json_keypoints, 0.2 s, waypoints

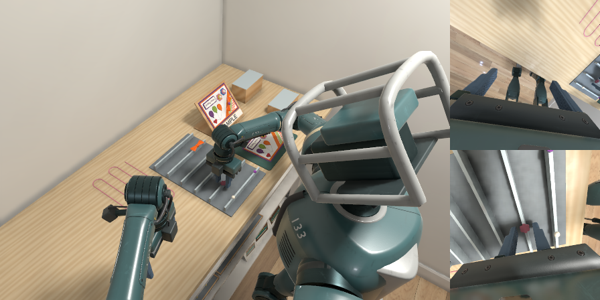R 365 -274 31, -1 1 -100, -95 33 1, 32. L 402 110 229, 0 0 -100, 0 -100 0, 110. Base. Camera 173 421 920, 18 -68 -71, -96 -29 2
{"right": {"points": [365.8, -274.6, 151.2, 389.5, -282.3, 31.0, 340.7, -265.5, 31.3]}, "left": {"points": [402.4, 110.3, 349.1, 402.3, 45.3, 229.1, 402.3, 175.3, 229.1]}, "base": [0.0, 0.0, 0.000]}

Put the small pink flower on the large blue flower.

{"right": {"points": [365.5, -275.6, 151.1, 381.3, -280.5, 31.0, 348.5, -269.2, 31.2]}, "left": {"points": [402.3, 110.0, 348.8, 402.3, 45.0, 228.8, 402.3, 175.0, 228.8]}, "base": [-0.1, 0.0, 0.000]}
